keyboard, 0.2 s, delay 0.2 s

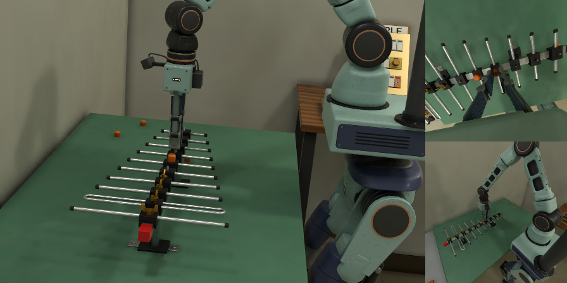R -47 509 1463, 0 100 0, 12 0 99, 17. Base. Camera 658, 3 33 94, 100 -8 0

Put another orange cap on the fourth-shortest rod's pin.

> f1 x17
